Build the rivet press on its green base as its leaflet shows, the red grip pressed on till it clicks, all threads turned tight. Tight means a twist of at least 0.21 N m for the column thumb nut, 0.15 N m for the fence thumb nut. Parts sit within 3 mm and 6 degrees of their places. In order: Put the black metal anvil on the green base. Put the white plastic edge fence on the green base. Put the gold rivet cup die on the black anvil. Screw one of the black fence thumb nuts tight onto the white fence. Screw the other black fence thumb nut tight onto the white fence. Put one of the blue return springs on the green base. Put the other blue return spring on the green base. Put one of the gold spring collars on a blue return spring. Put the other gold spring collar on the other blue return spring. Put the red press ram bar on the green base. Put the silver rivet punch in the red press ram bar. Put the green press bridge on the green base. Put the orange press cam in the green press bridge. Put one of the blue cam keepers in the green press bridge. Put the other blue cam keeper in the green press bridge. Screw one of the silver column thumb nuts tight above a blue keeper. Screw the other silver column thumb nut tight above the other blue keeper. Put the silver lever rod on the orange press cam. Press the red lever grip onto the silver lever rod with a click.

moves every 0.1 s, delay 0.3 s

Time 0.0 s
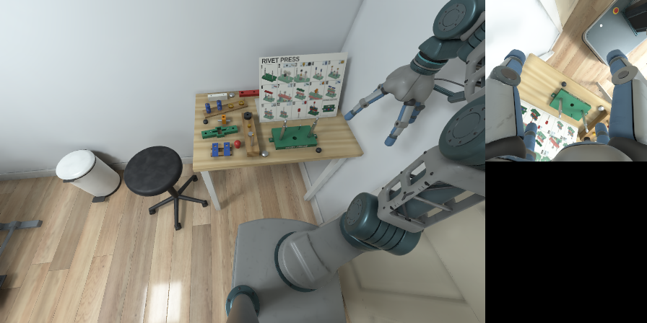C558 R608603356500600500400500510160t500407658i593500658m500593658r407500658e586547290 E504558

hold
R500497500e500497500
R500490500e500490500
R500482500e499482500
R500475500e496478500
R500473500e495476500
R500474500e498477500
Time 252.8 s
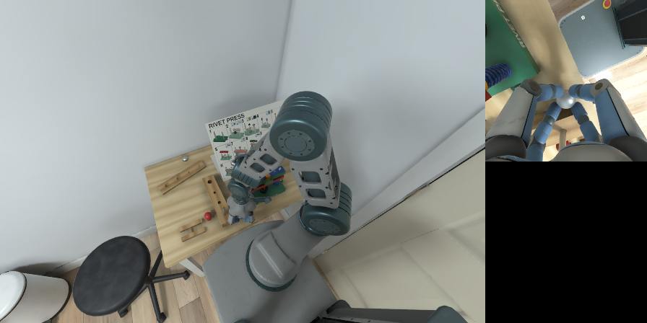C552 R500681329500600500430500429025t500481657i519500657m500525658r475500658e532553315 E472552

R517454516499507499500
R523460523499508499500
R528466528500508499500
R533475532500507499500
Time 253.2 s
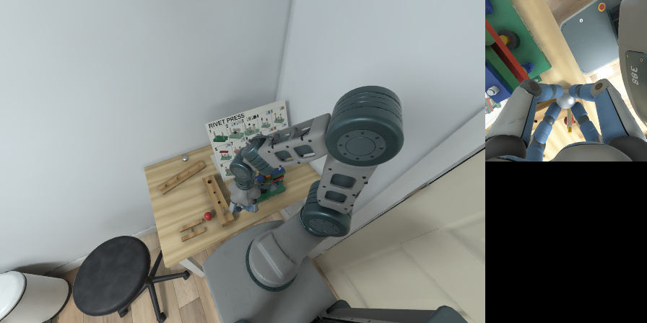C552 R504661333499600500424500435025t500481657i519500657m500525658r475500658e551547306 E472552

R535482535500507500500
R537488537500508500500
R538492537500508499500i484501492m499479491r520501491
R538496537501508499500i484501492m499479491r520501491
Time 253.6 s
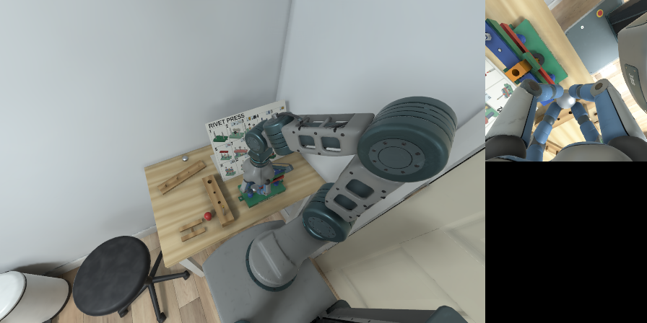C552 R517649345499600500418499443025t500481657i519500657m500525658r475500658e559547299 E472552

R537500536501507499500i484501491m499479490r520501490
R535505534501506500500i484501492m499479490r521501491
R530510530501504500500t500511495i484501492m499479490r521501491
R519514519i484502492m498479490r520502491
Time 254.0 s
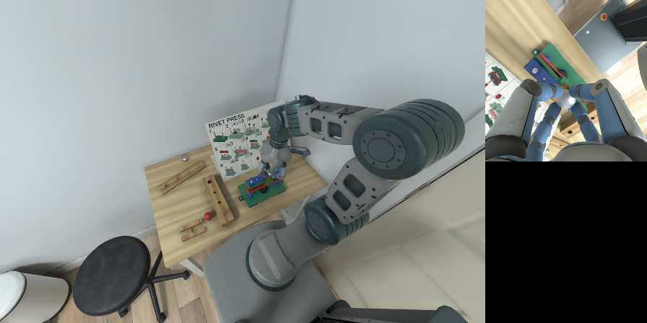C552 R534647360500600500412499453025t500481657i519500657m500525658r475500658e558547302 E472552

R508516509501501499500i484502492m498479490r520502490
R502511502i484502492m498479490r520502490
Ri484502492m498479490r521502490
Ri484502492m498479490r520502490
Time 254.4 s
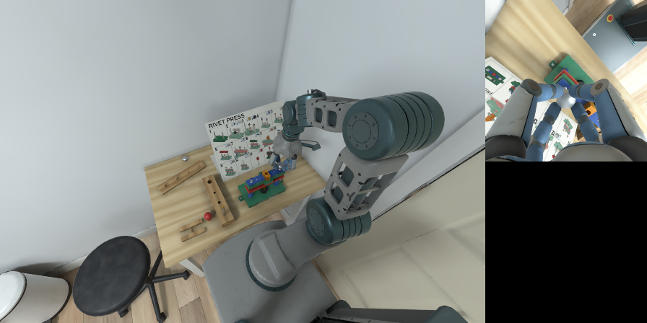C552 R543652369499600500410499456025t500481657i519500657m500525658r475500658e557548310 E472552

Ri484502492m498479490r520502490
Ri484502492m498479490r520502490
Ri484502492m498479490r520502491
R500502500i484502492m498479490r520502491
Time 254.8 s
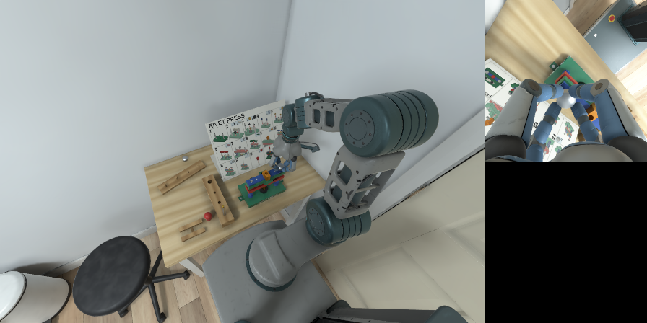C552 R543654369500600500410500456025t500481657i519500657m500525658r475500658e557548310 E472552

R500503500i484502492m498479489r520502490
R500504500i484502492m498479489r520502490
R500504500i484502492m498479490r520502490
R500504500i484502492m498479490r520502490
R500503500i484502492m498479490r520502490
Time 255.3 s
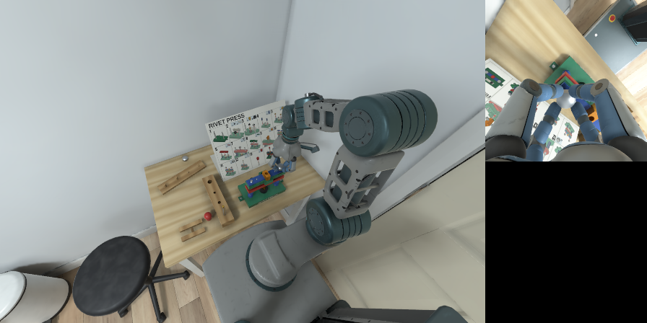C552 R543655369500600500410500456025t500481657i519500657m500525658r475500658e556549311 E472552

Ri484502492m498479490r520502490
Ri484502492m498479490r520502490
Ri485502492m498479490r520502490
Ri485502492m498479490r520502490
R499501500500504500500i485502492m498479489r520502490
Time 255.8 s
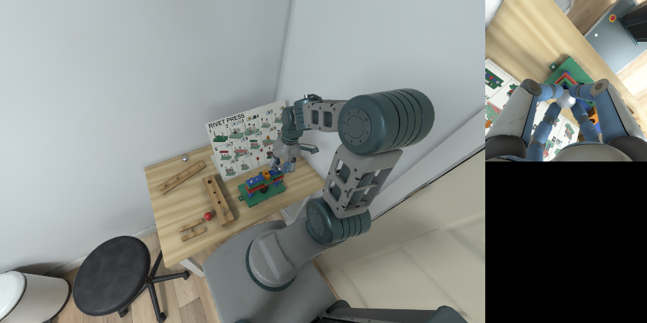C552 R543656369500600500410500456025t500481657i519500657m500525658r475500658e556549311 E472552

R499501499500522500500i485502492m498479489r520502490
R499500499500541500500i485502492m498479489r520502490e502502498
R498500499500552500500i485502492m498479490r520502490
R498500499500554501500i485502492m498479490r520502490
R498500499500554501500i485502493m498479490r521502490
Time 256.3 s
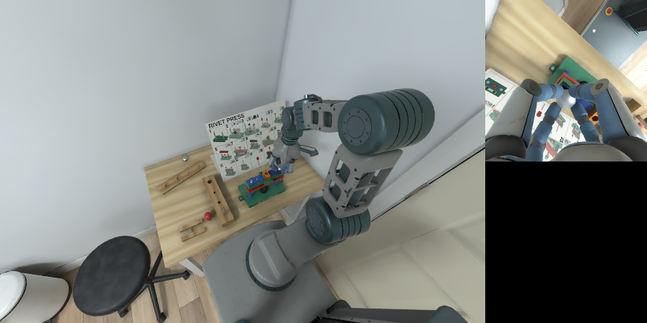C552 R543656368500600500401500485025t500481657i519500657m500525657r475500658e557549311 E472552

R498500499500554500500i485502493m497479490r520502490
R498500500500554500500i485502493m497479490r520502490
R498500500500551500500i485503492m497479489r521502490
R498500500500533500500i485503492m497479489r521503490
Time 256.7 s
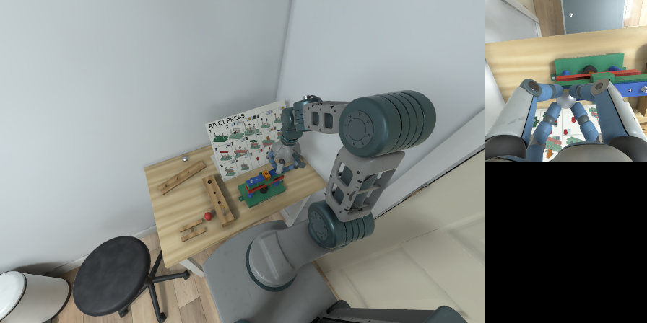C552 R542656368500600501425500567025t500481657i519500657m500525658r475500658e556549311 E472552

R499500500i485503492m497479489r520503490
Rt499510495i485503493m497479490r521503490
Ri485503493m497479490r521503490
Ri485503493m497479490r521503490
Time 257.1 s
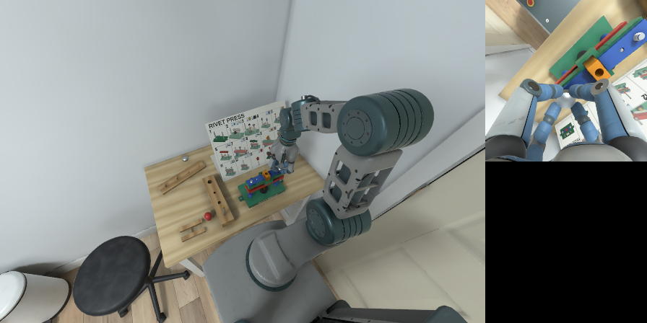C552 R541656368501600501456500590025t500481657i519500657m500525657r475500658e556549311 E472552

Rt500505498i492501497m499489496r511501496
Rt500500501i500500499m500501500r499500500
Rt500498500i502500500m500502500r498500500
R500500500500501500500t500496500i504500500m500504500r496500500
Rt500496499i504500500m500504499r496500499
hold
Rt500496500i504500500m500499500r501500500
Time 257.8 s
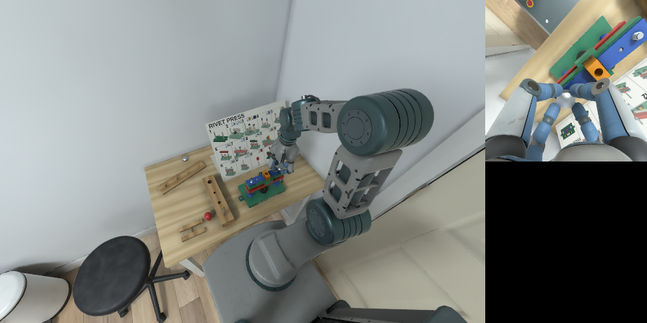C552 R541656368500600501457500590032t500477658i522500657m500528658r471500658e556549311 E472552

Rr503500500
R500500501
R501500503i502500500
R497500505499499500500
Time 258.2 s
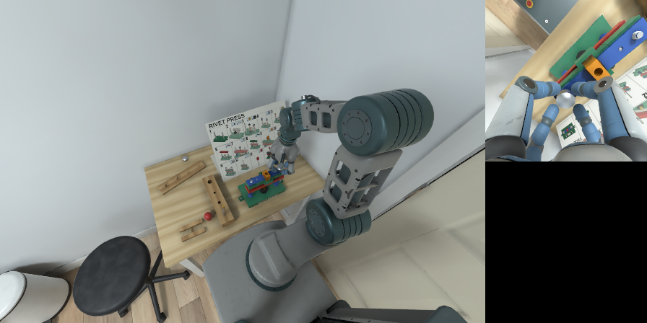C552 R541656368500600501457500590037t500473657i526500657m500529657r471500658e556549311 E472552

R489500507499497500500
R486500503500496500500
R492500493501496500500
R500500486500496501500r504500499
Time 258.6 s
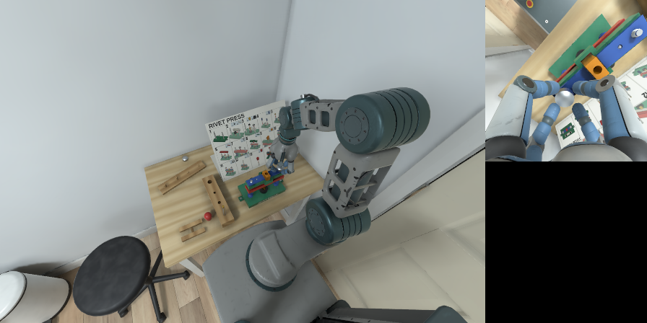C552 R540656370500600500455501589038t500471658i528500657m500528658r471500658e555549314 E472552

R508500484499496501500t500503499r508500498
R513501488499496500500t500501500r511500497
R516500496500496500500r512500496
R517500504500496500500m500497499r511500496
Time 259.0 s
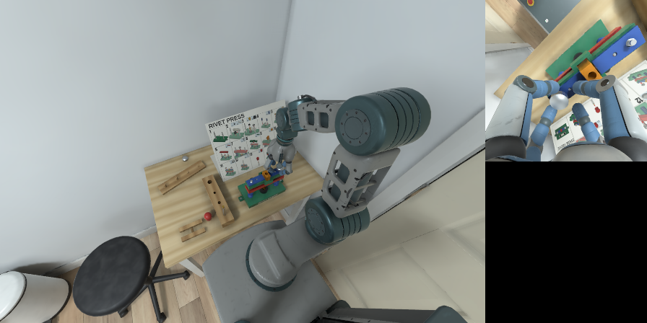C552 R540656366500600500450500586037t500473657i528500657m500529658r466500659e556548310 E472552

R515501511500497500500m500493498r508500497
R508501514499497499500m500490497r499500501
R499501516499497499500m500490497r496500502
R491501516501497500500i495500500m500492498r495500502
